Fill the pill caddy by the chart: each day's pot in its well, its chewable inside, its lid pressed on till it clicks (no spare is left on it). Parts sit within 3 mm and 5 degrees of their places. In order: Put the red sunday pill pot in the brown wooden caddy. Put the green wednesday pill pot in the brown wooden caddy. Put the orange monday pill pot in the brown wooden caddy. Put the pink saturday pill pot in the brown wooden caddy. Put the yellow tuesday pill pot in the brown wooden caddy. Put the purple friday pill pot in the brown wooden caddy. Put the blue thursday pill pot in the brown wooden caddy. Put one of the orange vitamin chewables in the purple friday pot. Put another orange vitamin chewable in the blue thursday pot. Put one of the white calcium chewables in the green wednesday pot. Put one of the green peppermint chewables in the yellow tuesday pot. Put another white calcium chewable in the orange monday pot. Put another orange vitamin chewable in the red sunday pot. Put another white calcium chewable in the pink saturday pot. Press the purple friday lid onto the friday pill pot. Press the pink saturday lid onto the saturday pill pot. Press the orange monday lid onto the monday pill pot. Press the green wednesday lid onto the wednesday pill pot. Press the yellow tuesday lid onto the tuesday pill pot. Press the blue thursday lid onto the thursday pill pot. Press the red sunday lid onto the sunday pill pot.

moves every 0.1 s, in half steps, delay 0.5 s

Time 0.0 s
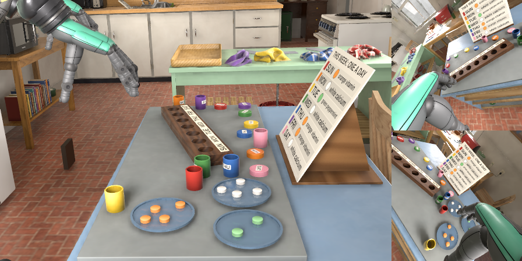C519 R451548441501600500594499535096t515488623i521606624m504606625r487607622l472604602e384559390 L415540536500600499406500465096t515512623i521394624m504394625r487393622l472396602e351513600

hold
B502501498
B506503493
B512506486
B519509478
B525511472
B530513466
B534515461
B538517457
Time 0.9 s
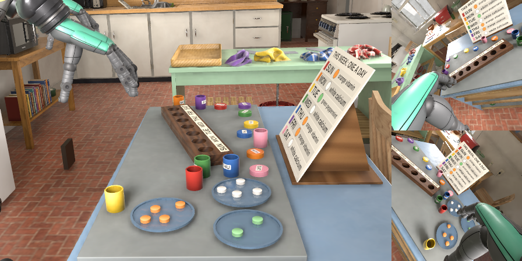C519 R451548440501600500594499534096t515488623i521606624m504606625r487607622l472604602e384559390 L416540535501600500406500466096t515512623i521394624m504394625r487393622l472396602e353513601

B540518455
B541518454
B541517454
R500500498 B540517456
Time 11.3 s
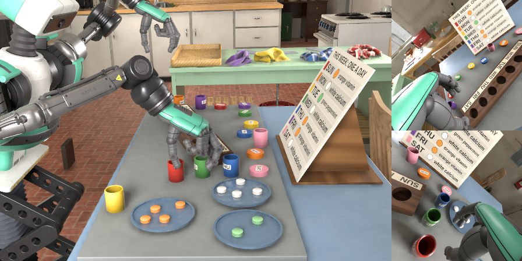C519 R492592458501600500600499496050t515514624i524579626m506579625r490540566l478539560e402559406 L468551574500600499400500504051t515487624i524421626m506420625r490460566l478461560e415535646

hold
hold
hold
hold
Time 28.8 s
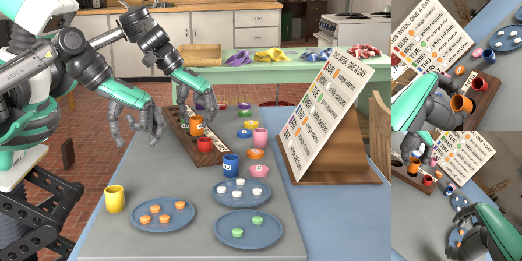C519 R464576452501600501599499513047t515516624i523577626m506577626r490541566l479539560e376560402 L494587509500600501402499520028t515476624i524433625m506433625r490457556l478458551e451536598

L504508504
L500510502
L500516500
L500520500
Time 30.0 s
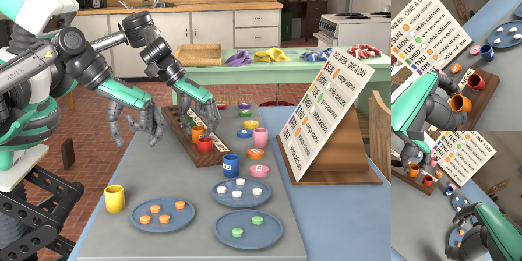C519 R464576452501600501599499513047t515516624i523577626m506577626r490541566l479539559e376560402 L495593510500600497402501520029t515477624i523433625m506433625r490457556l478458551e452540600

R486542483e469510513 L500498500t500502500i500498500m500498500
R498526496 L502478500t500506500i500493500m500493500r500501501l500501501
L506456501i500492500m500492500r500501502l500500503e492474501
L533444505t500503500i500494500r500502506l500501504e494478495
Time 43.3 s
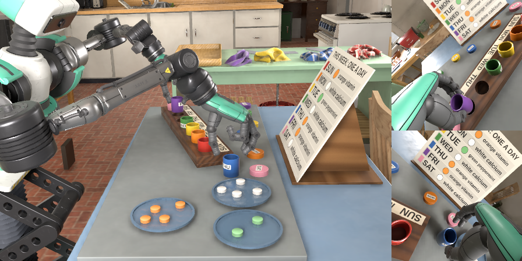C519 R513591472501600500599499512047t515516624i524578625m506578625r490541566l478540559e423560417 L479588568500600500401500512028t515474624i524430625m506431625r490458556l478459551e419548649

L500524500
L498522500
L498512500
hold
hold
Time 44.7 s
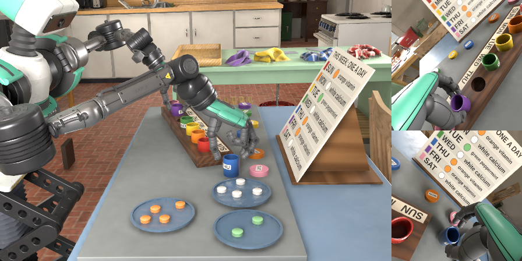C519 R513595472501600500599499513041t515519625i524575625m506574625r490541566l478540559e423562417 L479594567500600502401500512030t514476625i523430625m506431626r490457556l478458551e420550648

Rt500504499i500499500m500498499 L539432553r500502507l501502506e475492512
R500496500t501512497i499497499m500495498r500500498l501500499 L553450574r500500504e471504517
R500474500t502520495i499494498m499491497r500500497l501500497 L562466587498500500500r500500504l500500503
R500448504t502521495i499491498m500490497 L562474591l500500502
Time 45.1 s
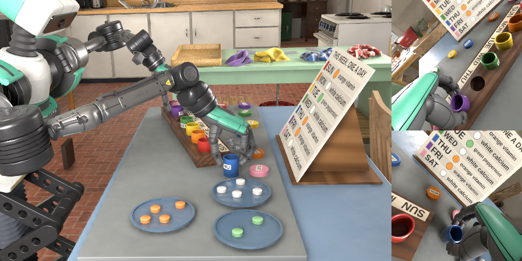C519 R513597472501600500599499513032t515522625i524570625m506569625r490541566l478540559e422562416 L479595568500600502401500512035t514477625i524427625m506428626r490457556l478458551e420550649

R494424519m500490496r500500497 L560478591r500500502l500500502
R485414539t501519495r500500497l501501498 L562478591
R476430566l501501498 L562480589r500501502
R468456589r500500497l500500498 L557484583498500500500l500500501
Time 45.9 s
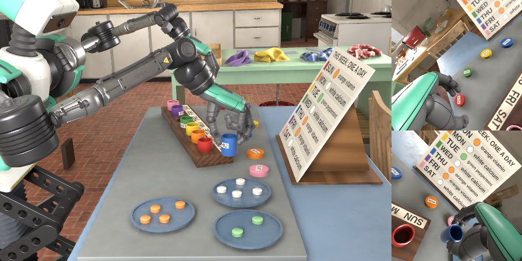C519 R511584476501600501599499513028t516525624i524569625m506568625r490540562l479540556e425557418 L499578596500600501401500512047t515484625i524422625m506422626r490459564l478461559e412551653

R461500606e541484559 L500498500
R461500606e540484563
R461500606r500501499l500501499e538484569
R459500606e537486577
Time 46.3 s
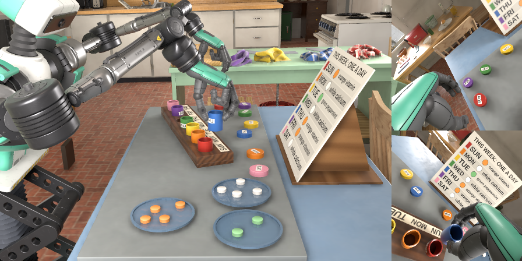C519 R504578496501600500599499513028t516525624i524569625m506568625r490540559l479540553e432553426 L509576610499600499401499512047t515484625i524422625m506422626r490460566l478461560e413551652

R461502606e533486581
R461506604e527484584
R464520597
R467534585
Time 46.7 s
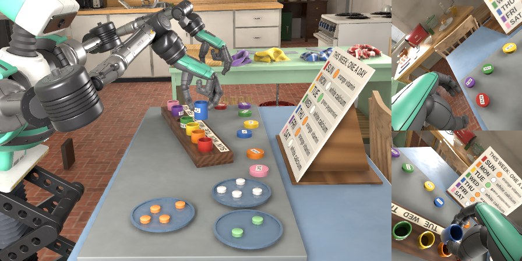C519 R496578518501600500599499513028t516525624i524569625m506568625r490541557l478541551e440550438 L510576611499600500401500512047t515484625i524422625m506422626r490460566l478461560e413551652

R480546552
R492546519
R498530502
hold
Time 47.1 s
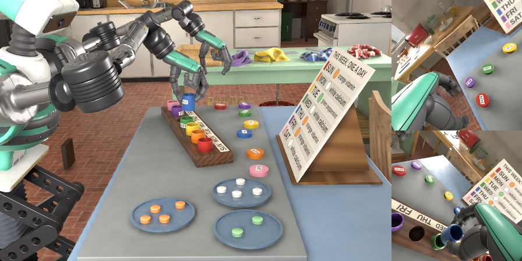C519 R488578540501600500599499513028t516525624i524569625m506568625r490542556l478542551e447546454 L510576611500600500401500512047t515484625i524422625m506422626r490460566l478461560e413551652

hold
hold
hold
hold
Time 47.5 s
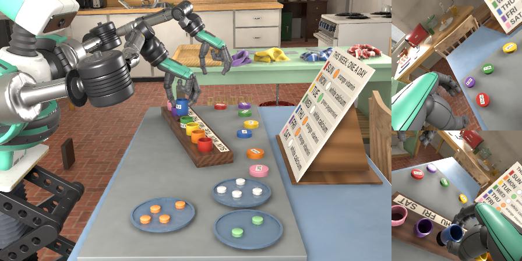C519 R484587552501600500599499513028t516525624i524569625m506568625r490542556l478542551e450549464 L510576611500600500401500512047t515484625i524422625m506422626r490460566l478461560e413551652

R498502498504500500500
R498508496506500497500
R498518496t500518495r500501499
R498524498
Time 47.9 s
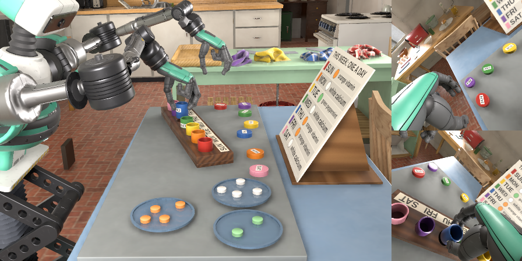C519 R484588552501600500599499513028t516525624i524569625m506568625r490542556l478542551e450550464 L510576611500600500401500512047t515484625i524422625m506422626r490460566l478461560e413551652

R500518500
hold
hold
hold
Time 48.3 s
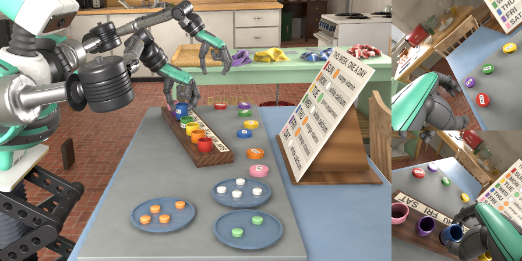C519 R484589552502600503599498513028t516525624i524569625m506568625r490542556l478542551e450551463 L510576611500600500401500512047t515484625i524422625m506422626r490460566l478461560e413551652

R498510500t500509498i499495499m500495499
R498518500t501500500i500499500m500499500
R498514500t500499500i500501500m500501500
R500504500t500499500i500502500m500502500
Rt500499500i500503500m500502500
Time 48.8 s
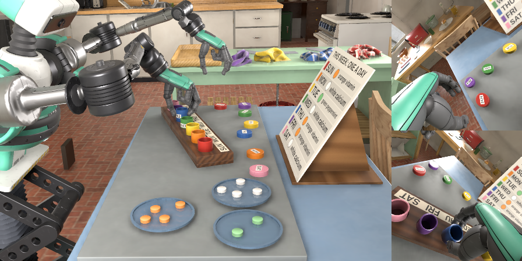C519 R484592552502600503599498513028t515525624i524569625m506568625r490543556l478542551e450552462 L510576611500600500401500512047t515484625i524422625m506422626r490460566l478461560e413551652

R500496500t500498500i500503500m500503500e498490498
R500480500t500493500i500507500m500508500r500499504l500498503
R500458500i500505500m500507500r500499503l500499503
R498444500r500498507l501498506
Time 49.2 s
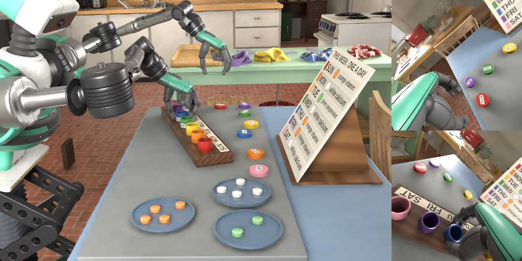C519 R484595552502600503599498513032t516523624i524570625m506569625r490543556l478542551e450554462 L510576611500600500401500512047t515484625i524422625m506422626r490460566l478461560e413551652

R500440500r500499504l501499503
R500460500
Rr500500502l500500502
hold
Rr500500502
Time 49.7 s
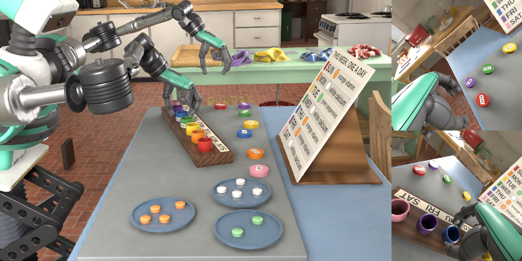C519 R484591552502600503599498513044t515518624i524577625m506576625r490542558l478541553e450551462 L510576611500600500401500512047t515484625i524422625m506422626r490460566l478461560e413551652

Ri500501500r500500502l500500501
Rt500497501i499505501m499496498
Rt499489501i496514501m499480487
Rt499479500i495519500m499472471l501500501
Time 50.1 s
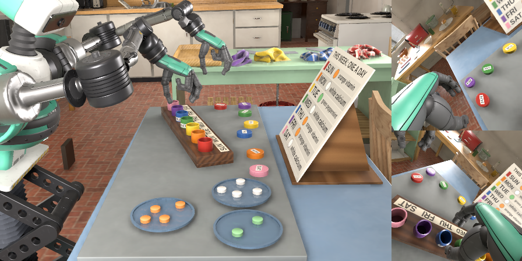C519 R484583552502600503599498513047t515516624i524577625m506578625r490541562l479540556e450548463 L510576611500600500401500512047t515484625i524422625m506422626r490460566l478461560e413551652

Rt500477498i494522498m500472458
Rt500482498i494515497m501486464r500499501
Ri496508498m501495479l500499501
Rm500499492
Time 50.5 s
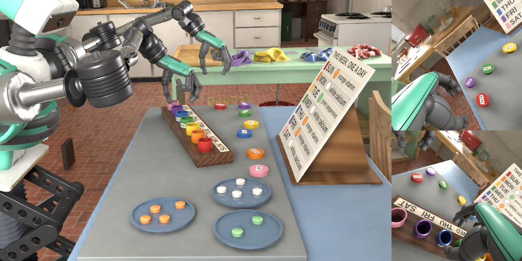C519 R484583552502600503599498513049t515514625i524580626m506575624r490541565l478540558e450548463 L510576611500600500401500512047t515484625i524422625m506422626r490460566l478461560e413551652

Rm500499497
R499500492t500506502i500498501 L500498504
R496500456500504500500t500511502i500492502 L500496522
R493500414500508500500t500515501i500489501e481502423 L500494546
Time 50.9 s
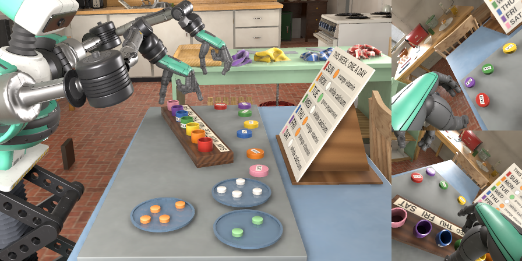C519 R484583552502600503599498513070t515489623i516604624m506544580r490540566l479540559e450548463 L510576611500600500401500512047t515484625i524422625m506422626r490460566l478461560e413551652

R491500390500510500500i500488501e469502400 L500492570
R490500384500510502500t501507496i500489494 L501492584
R488498385498508502500t501507491i500488487 L502498574
R488502385498508502500t501511483i501488483 L500510550
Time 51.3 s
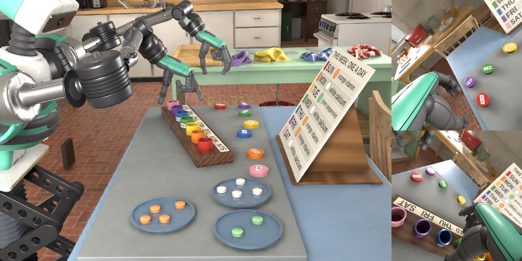C519 R484583551502600503599498513069t515490624i515604624m506543575r490540566l479539560e450548462 L510576612500600500401500512047t515484625i524422625m506422626r490460566l478461560e413551652

R490500384498508502500t500510485i501490487 L500508524
R490500382498510502500t500511490i501490494e428510412
R490500382498510502500t501511497i501491499e421508419
R490500384498510500500t500503499i500498499m500500499r500500499l500500499e413510423
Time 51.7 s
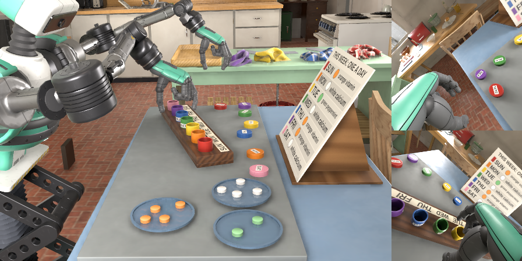C519 R482583529502600504600498506045t515505623i515587623m506543575r490540566l479539560e444549444 L510575627500600500401500512047t515484625i524422625m506422626r490460566l478461560e410553654

R490502384498508500500i500499500r499500500l500501500
R490502384498508502500t500500499i500498500
R490500384498510502500t500502500
R490500384498510502500t500503500m500500501
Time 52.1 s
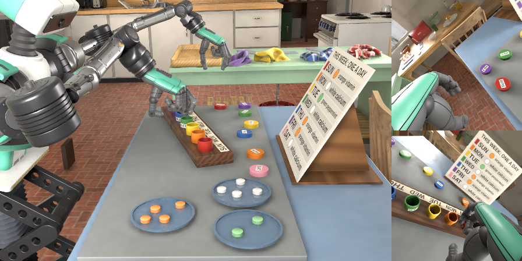C519 R480584504502600503600498500025t516518607i516573608m506543575r490540566l479539560e431553425 L510576631500600499401500512047t515484625i524422625m506422626r490460566l478461560e409554654

R490500384500510500500i500498500
R490500384500510500500t501505499i501494498m500500498r500501498l501500498
R490502386498510500500t501500500i500499500m500501500r501500500l500499500
R490506386498508502500t501501500i500502500
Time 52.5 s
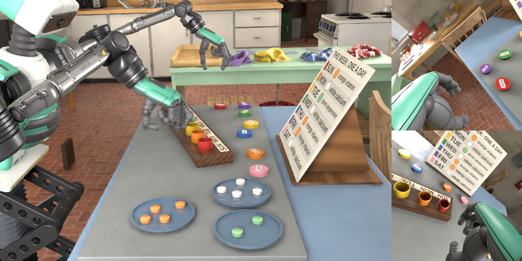C519 R477584480501600502600499493020t516521606i517570608m506543574r490540566l478539560e412556411 L510576631500600500401500512047t515484625i524422625m506422626r490460566l478461560e409554654

R490516388498508502500m500500501r500500501
R491528394498510500500m500500501
R494544430500508500500e452508500
R495558466500506500500e470510501
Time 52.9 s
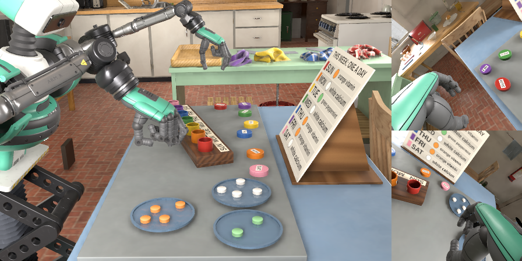C519 R475584456501600502599499486014t517525606i518566607m506543573r490540565l479540559e392559403 L510576631500600500401500512047t515484625i524422625m506422626r490460566l478461560e409554654

R499562492
R500556500
R498536502
hold
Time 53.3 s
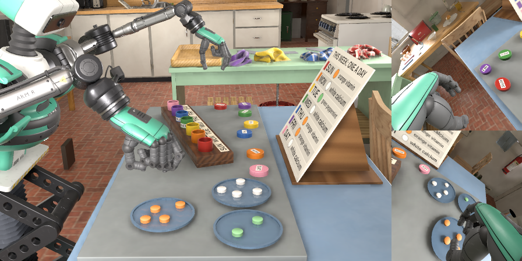C519 R473589434501600501598500480016t517525606i517569607m506544574r490540566l478539560e376560402 L510576631500600500401500512047t515484625i524422625m506422626r490460566l478461560e409554654

hold
R500500500
R500502500
R502516498500502500500
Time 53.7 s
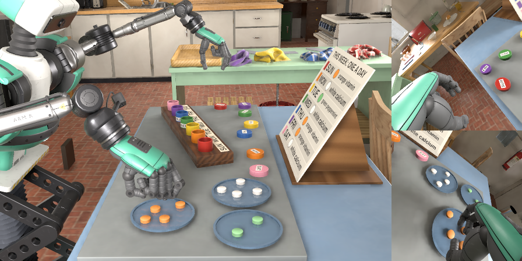C519 R473601432500600501598500479016t517525606i517569607m506544574r490540566l478539560e371562403 L510576631500600500401500512047t515484625i524422625m506422626r490460566l478461560e409554654

R502528498498502500500
R502530500
R500520500
R498510500
hold
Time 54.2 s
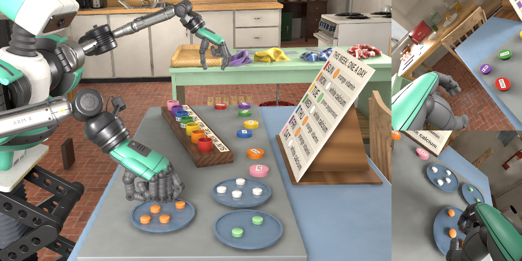C519 R473602432501600501598500478016t517525606i517569607m506544574r490540566l478539560e371562403 L510576631500600500401500512047t515484625i524422625m506422626r490460566l478461560e409554654

Ri500500501
hold
Rt500502501i500498501
R498504500t500504501i500496501
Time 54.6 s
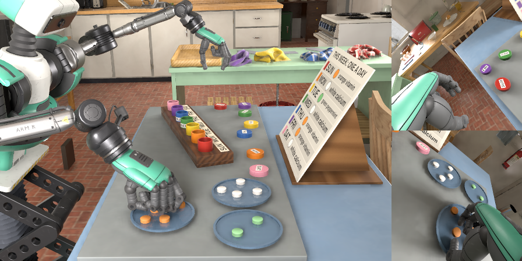C519 R474606431501600500597499478016t517525606i517569607m506544574r490540566l478539560e371562403 L510576631500600500401500512047t515484625i524422625m506422626r490460566l478461560e409554654

hold
Rt500504500i500496501
R500506500i500496501
Ri500496501
Rt500502500i500496500
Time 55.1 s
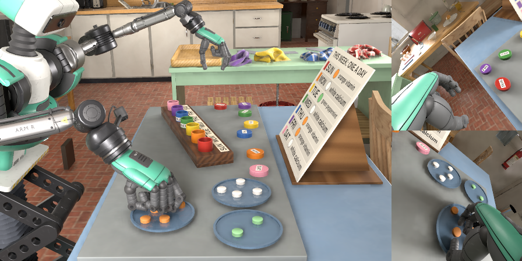C519 R473606431501600500597499478015t517526606i517568607m506544574r490540566l478539560e371562403 L510576631500600500401500512047t515484625i524422625m506422626r490460566l478461560e409554654

Rt500503500i500496500
Rt500499500i500499500
Rt501502499i501497499m500500497r500500497l501501498
R498500502l501501497
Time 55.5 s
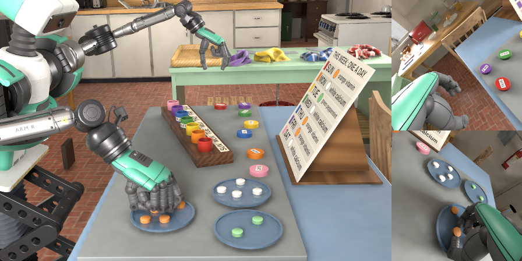C519 R473606431501600500597499478009t517530606i518564607m506544574r490540566l478539560e371562403 L510576631500600500401500512047t515484625i524422625m506422626r490460566l478461560e409554654

R499464506500496502500t501503499m500500497r500500497
R500426518500490502500t500503499i500496499m500500497r500500497l501500498
R502420550500488502500t500503499m500500497r500500497l500500498
R503442584500488502500
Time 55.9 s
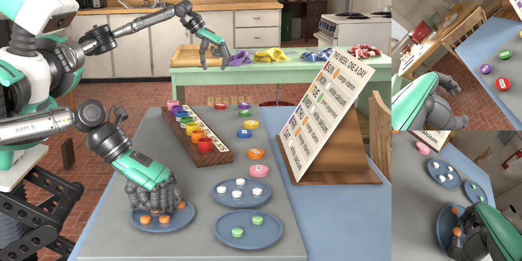C519 R474606432501600500597499478007t517531606i518562607m506544574r490540566l478539560e371562403 L510576631500600500401500512047t515484625i524422625m506422626r490460566l478461560e409554654

R505468606500488502500m500500497r500500497l500500498
R508486612500488502500
R506496614500488502500m500500497r500501498l501501498
R506498612500488502500e592490516
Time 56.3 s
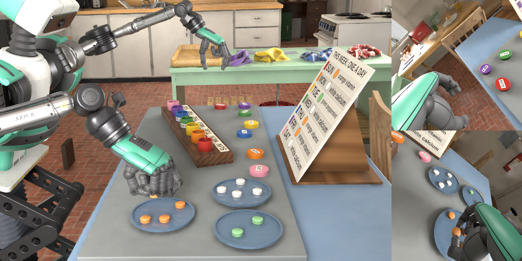C519 R473597434500600500598500482006t518531606i518561607m506544570r490540562l479540556e372562403 L510576631500600500401500512047t515484625i524422625m506422626r490460566l478461560e409554654

R506500614500488502500e594486524 Le498496498
R506500614500488502500m500501499r500501499l500501499e599486534
R504502614500488502500e600488544
R506502612500488502500e599490552
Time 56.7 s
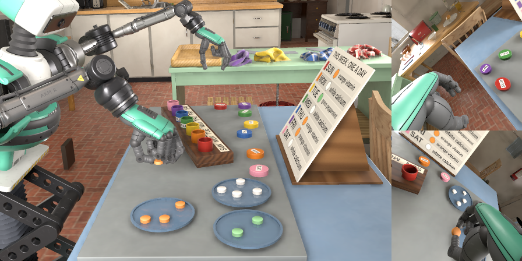C519 R475591456499600500599501490006t518532606i518561607m506544567r490540559l479540554e386561403 L510576631500600500401500512047t515484625i524422625m506422626r490460566l478461560e409554654

R506498614500488502500r500501499e595488558
R504500614500488502500t500502499i501497499r500501500e592488568
R506498614500488502500t500501499m500499502r500500501l500499501e585488573
R506500612502488502500r500500502l500499502e575486580
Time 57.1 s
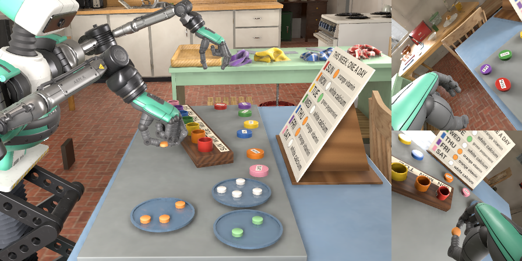C519 R476591480497600499600503499006t518532606i518561607m506544565r490541558l479541553e406558407 L510576631500600500401500512047t515484625i524422625m506422626r490460566l478461560e408553654

R506500612502488500500m500499502e570492588
R504500614500488500500i500497499r500500501e562490589
R504500614500488502500t500502499
R506500614502488502500i500496499
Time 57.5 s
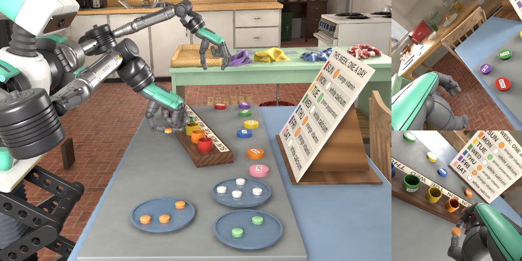C519 R477591503496600499600504507007t518532606i518561608m506545565r490542558l479541552e426556420 L510576631500600500401500512047t515484625i524422625m506422626r490460566l478461560e409554654

R506502612502488500500t500503499m500501499r499500499l500500499
R506500612502488500500i501496498
R505502610500490500500m500501498r500501498l500501498e523494600
R505502604500490502500t500503498e514492593
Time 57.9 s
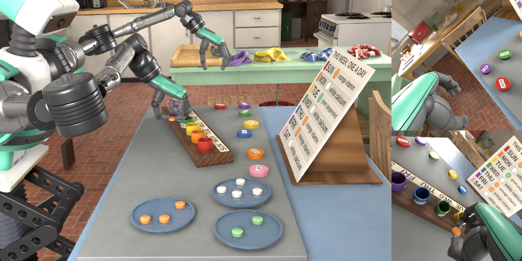C519 R479591527494600498599506516006t518532606i518561608m506544567r490542559l478540554e441554438 L510576631500600500401500512047t515484625i524422625m506422626r490460566l478461560e409554654

R505508580502492500500e506496572
R504510552502494500500
R502506524
hold
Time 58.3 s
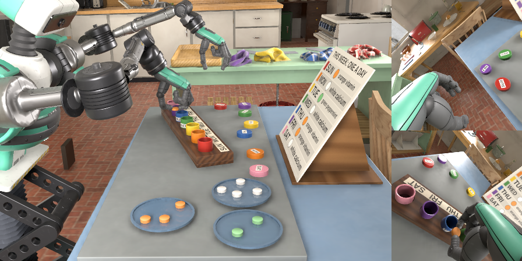C519 R480592551493600498597507524006t518532606i518561608m506544566r490542559l478541553e450553459 L510576631500600500401500512047t515484625i524422625m506422626r490460566l478461560e408553654

Rt499501499i500497499m500500501r500499501l501499501
R500500498m500499502r500499502
Ri500498499r500499501
R498500500502498500500t501500500i500499500m500500499r500501500l500501500
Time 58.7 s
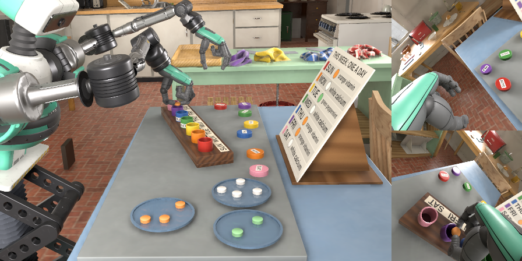C519 R481593566492600497595509529006t518532606i518561608m506545565r490543558l478541552e451552474 L510576631500600500401500512047t515484625i524422625m506422626r490460566l478461560e408553654

R496500500i501500500r500501499
Rt500498500i500501500
Rt500498500i500502499r500500499l500500499
Rt500497501i500502499
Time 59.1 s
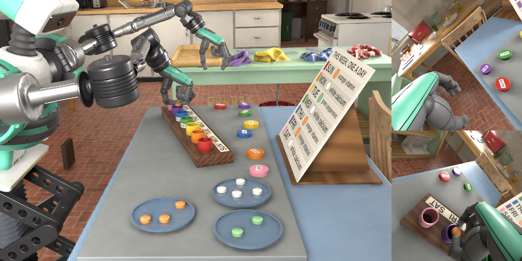C519 R481594566492600497595508529006t517532606i518561608m506544566r490542559l479540553e451552475 L510576631500600500401500512047t515484625i524422625m506422626r490460566l478461560e408553654

R499498492t499495500i499506500m500500502r500500501l500499501
R496492458500508500500i499505500m500499505r500498503
R493486420500516498500m500500506r500497504l501497503
R493486394500520498500t500499500m500500506r500498504l501498503
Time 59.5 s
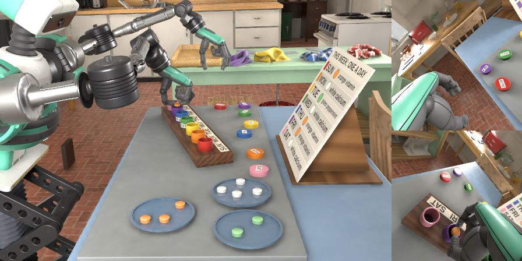C519 R480594566492600498595508530008t518531606i518563608m506544565r490543558l478542553e452553475 L510576631500600500401500512047t515484625i524422625m506422626r490460566l478461560e408553654

R492492384500522498500m500500504r500499503l501498503e482498405
R492498380498522500500m500500503l500500502e473496402
R490500380498522500500r500500502l500500502e465500403
R490498382498522498500m500500501e458500403
